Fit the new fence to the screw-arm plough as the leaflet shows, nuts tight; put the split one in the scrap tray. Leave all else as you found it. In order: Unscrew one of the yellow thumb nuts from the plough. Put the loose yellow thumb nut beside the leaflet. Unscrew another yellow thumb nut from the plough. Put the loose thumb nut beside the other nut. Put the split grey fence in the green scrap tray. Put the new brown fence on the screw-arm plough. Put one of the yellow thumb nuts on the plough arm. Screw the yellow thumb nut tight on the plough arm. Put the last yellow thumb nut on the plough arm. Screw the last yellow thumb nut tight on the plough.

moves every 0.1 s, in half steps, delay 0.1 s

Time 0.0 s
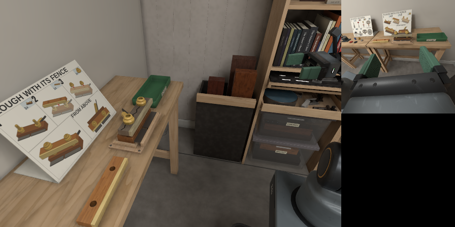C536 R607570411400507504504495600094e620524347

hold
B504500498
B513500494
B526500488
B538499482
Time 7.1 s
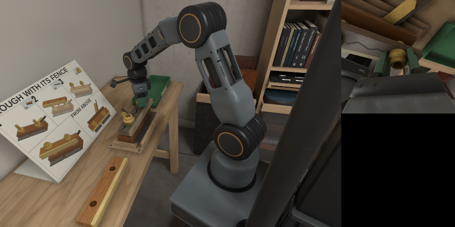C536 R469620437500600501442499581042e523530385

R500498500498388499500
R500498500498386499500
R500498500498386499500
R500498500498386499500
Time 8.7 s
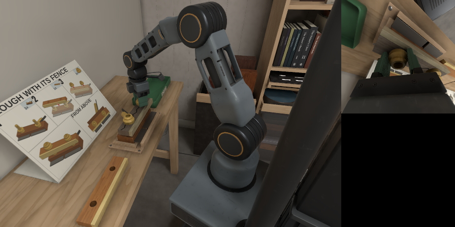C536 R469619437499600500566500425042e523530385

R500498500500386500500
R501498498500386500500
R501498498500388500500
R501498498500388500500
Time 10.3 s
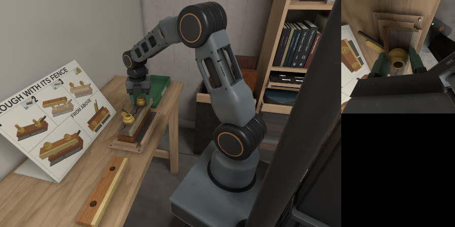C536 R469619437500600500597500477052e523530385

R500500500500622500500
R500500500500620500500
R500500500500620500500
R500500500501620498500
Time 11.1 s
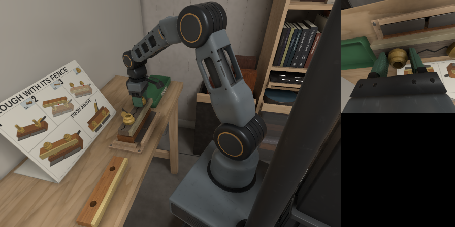C536 R469619436500600500446500416052e523530385

R500500500500620500500
R500500500500620500500
R500500500500622500500
R500500500500620500500
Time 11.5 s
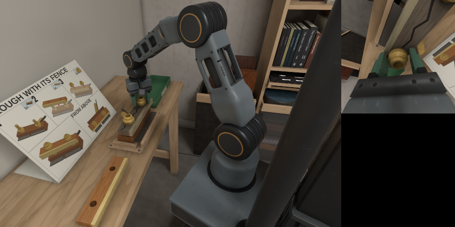C536 R469619436500600500402500479052e523530385

R500500500500620500500
R500500500500620500500
R500500500501620498500
R500500500501620498500
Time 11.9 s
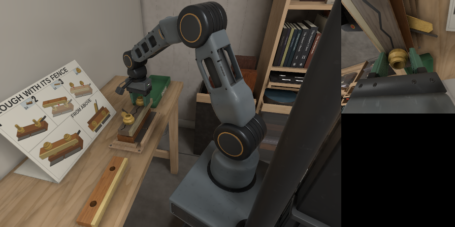C536 R469619436500600500422500563052e523530385

R500500500500622500500
R500500500500622500500
R500500500500620500500
R500500500502620501500
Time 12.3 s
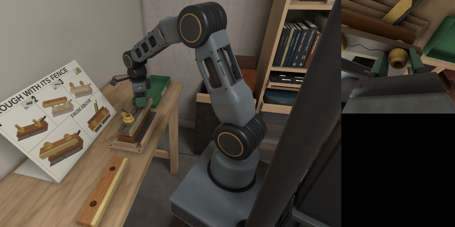C536 R469619436500600500512500599052e523530385

R500500500502612501500
R500498500500570500500
R500500500498526499500
hold
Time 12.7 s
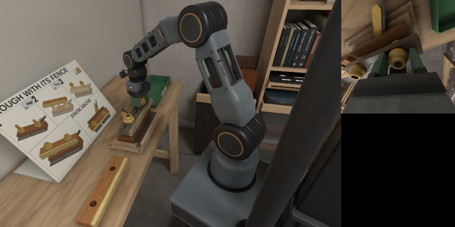C536 R469619436499600500552501585052e523530385

hold
R500498500501496498478
R500498500501484498500
R500500500500444500500
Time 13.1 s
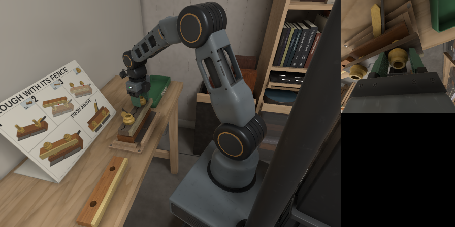C536 R469619436500600500543500590052e523530385

R500500500499404502500
R500500500499384502500
R500498500500380500500
R500498500500380500500
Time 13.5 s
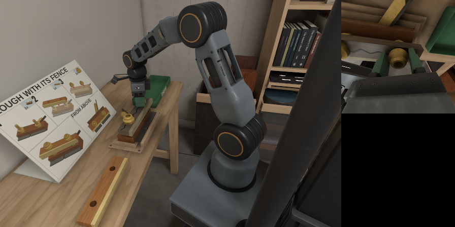C536 R469619437500600500461500592043e523530385

R500498500500380500500
R500498500500378500500
R500498500500378500500
R500498500498380499500
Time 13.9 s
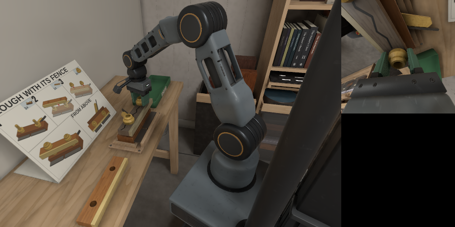C536 R469619437500600501407500537043e523530385

R500498500498380499500
R500498500500378500500
R500498500498378499500
R500498500498380499500
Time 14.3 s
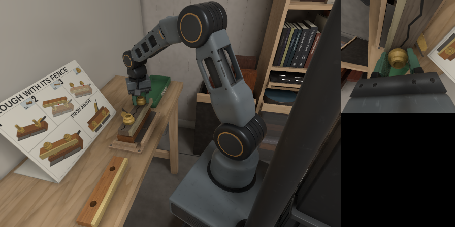C536 R469619437500600500413500451043e523530385

R500498500500380500500
R500498500500378500500
R500498500500380500500
R500498500500380500500
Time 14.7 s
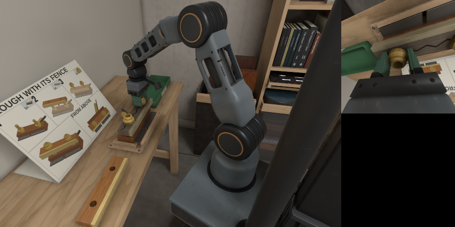C536 R469619436500600500484500401043e523530385

R500498500498380499500
R500498500498378499500
R500498500500378500500
R500498500498378499500
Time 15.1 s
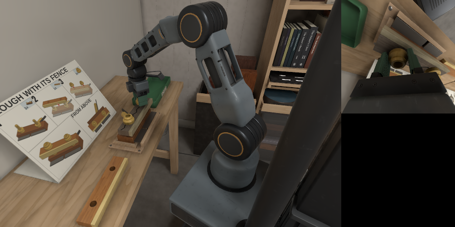C536 R469618436499600501567501426043e523530385

R500498500498380499500
R502498501500380500500
R502498501500380500500
R500498500498378499500
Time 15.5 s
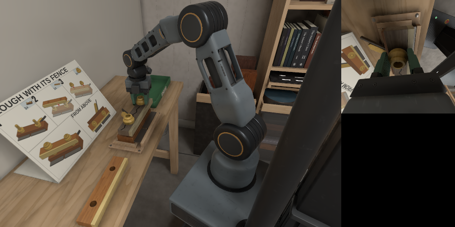C536 R469618436499600500600501506043e523530385

R500498500498386499500
R500498500500428500500
hold
hold
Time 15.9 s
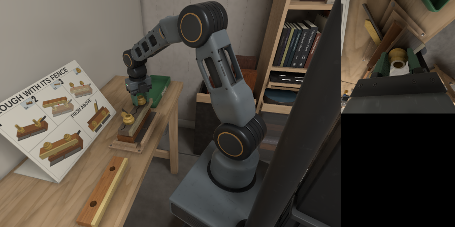C536 R469618436499600500582500557043e523530385

R500500500501500498500
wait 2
R500500500500504500510
R500500500500516500509
R500500500501556498500
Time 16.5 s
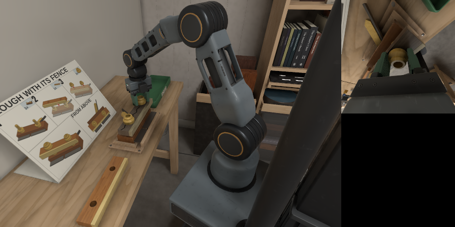C536 R469618436499600500585501552043e523530385

R500500500501596498500
R500500500500616500500
R500500500500620500500
R502498501500620500500
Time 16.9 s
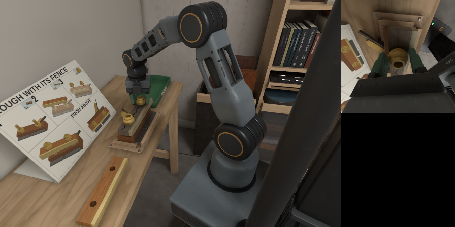C536 R469618436500600500597500477052e523530385

R500500500500620500500
R500500500500620500500
R500500500501622498500
R500500500501622498500
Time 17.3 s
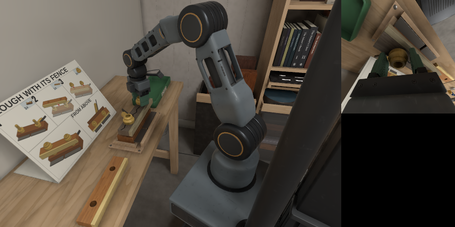C536 R469618436500600500532500405052e523530385

R500500500500620500500
R500500500500620500500
R500500500500620500500
R500500500500620500500
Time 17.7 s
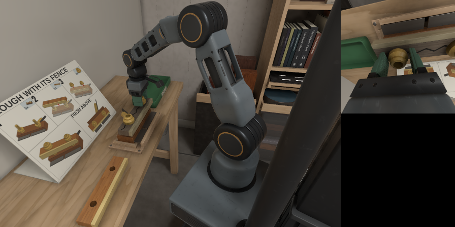C536 R469618436500600500456500410052e523530385

R500500500500620500500
R500500500500622500500
R500500500500620500500
R500500500501620498500
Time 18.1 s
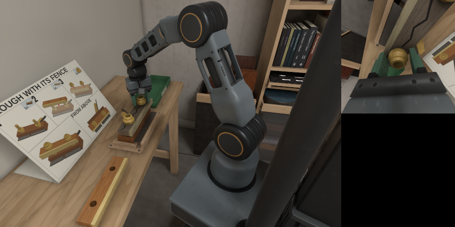C536 R469618436500600500402500478052e523530385

R500500500501620498500
R500500500502620501500
R500498500502622501500
R500498500500622500500
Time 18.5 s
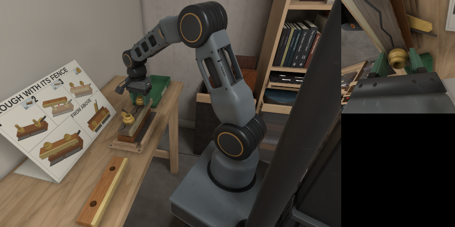C536 R469618436500600500430500571052e523530385

R500500500500620500500
R500502500500620500500
R500500500500620500500
R500500500500622500500
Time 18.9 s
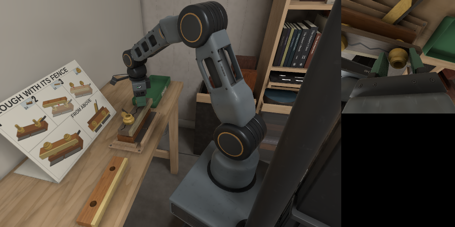C536 R469618436500600500501500600052e523530385

R500500500500612500500
R500500500501570498500
R500500500501526498500
hold
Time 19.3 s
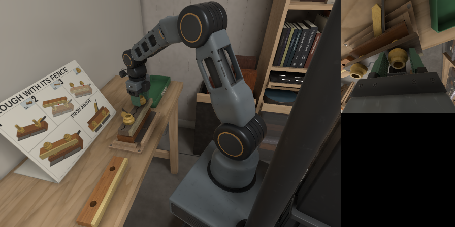C536 R469618436500600500553500585052e523530385

hold
R500498500500496500478
R500498500499484502500
R500500500499444502500
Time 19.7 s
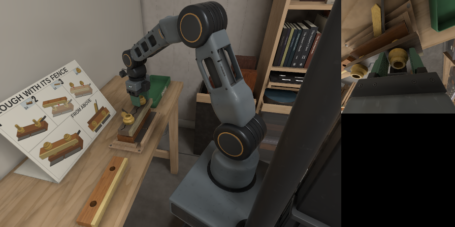C536 R469618436500600500544500590052e523530385

R500500500500404500500
R500500500500384500500
R500500500500380500500
R500500500500378500500
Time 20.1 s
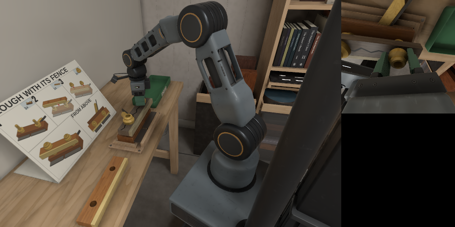C536 R469618436500600500461500592042e523530385

R500500500500378500500
R500500500500380500500
R500500500498380499500
R500500500498380499500
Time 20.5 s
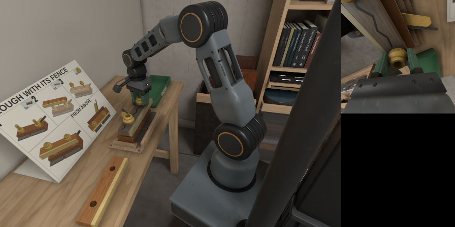C536 R469618436500600500407500537042e523530385

R500500500500380500500
R500500500500378500500
R500500500498378499500
R500500500498380499500
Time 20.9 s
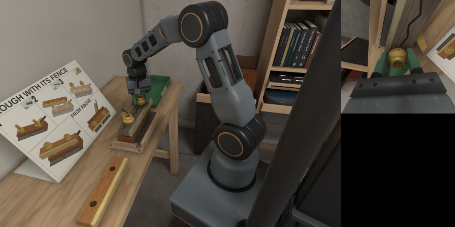C536 R469618436500600500419500441042e523530385

R500500500500380500500
R500498500500380500500
R500498500500378500500
R500498500500378500500
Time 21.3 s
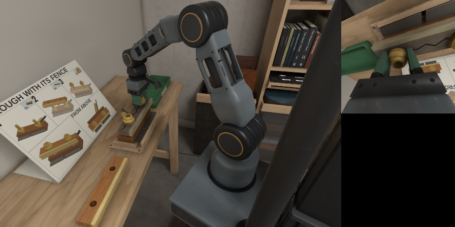C536 R469618436500600500484500401042e524530384

R500498500498380499500
R500498500498380499500
R500498500500380500500
R500498500500378500500
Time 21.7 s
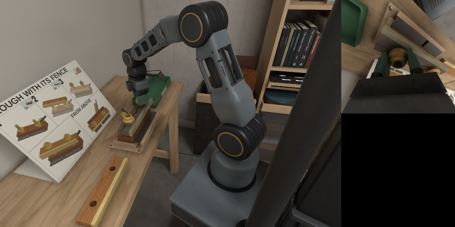C536 R469617436499600501567501426042e524530384

R500498500498378499500
R500498500498378499500
R502498501500380500500
R502498501500380500500
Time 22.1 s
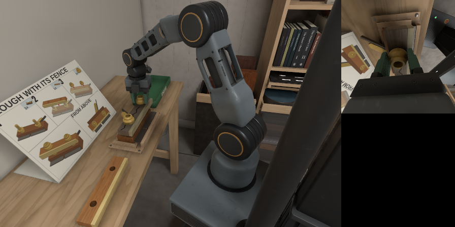C536 R469617436499600500599501517042e524530384

R500498500500388500500
R500500500500428500500
hold
R500500500500496500500
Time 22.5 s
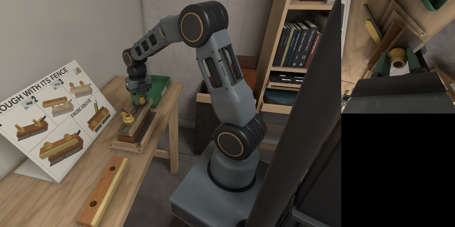C536 R469617436499600500582500557042e524530384

hold
R500500500500500500510
R500500500500504500500
R500500500500514500500
R500500500500554500500
R500500500500598500500
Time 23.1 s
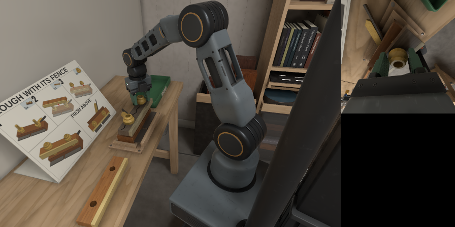C536 R469617436499600500591501541052e524530384

R500500500500618500500
R500500500501620498500
R500500500501620498500
R500500500500620500500
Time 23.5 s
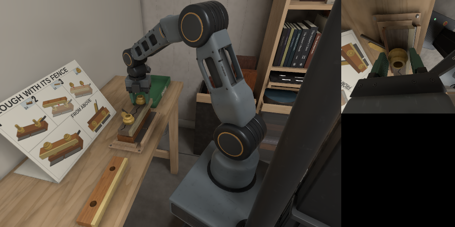C536 R469617436500600500594500466052e524530384

R500500500500620500500
R502500501500622500500
R500500500500622500500
R500500500500620500500
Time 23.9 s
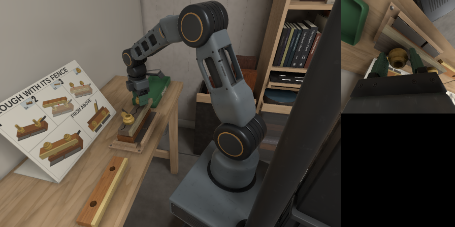C536 R469617436500600500532500405052e524530384

R500498500500620500500
R500500500500620500500
R500500500500620500500
R500500500500622500500
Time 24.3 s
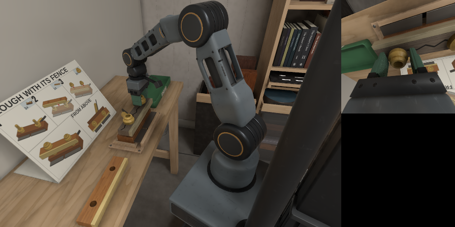C536 R469617436500600500446500416052e524530384

R500500500500622500500
R500500500500620500500
R500500500500620500500
R500500500500620500500
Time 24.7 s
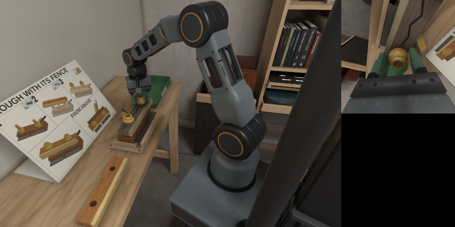C536 R469617436500600500401500489052e524530384

R500500500500622500500
R500500500500620500500
R500500500500620500500
R500500500501620498500
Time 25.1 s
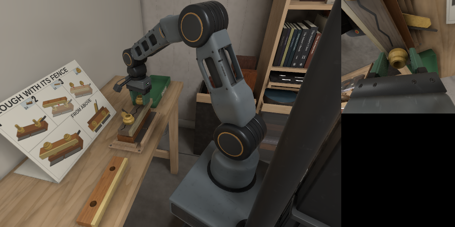C536 R469617436499600500430500571052e524530384

R500500500501620498500
R500500500500622500500
R500500500500622500500
R500498500500612500500
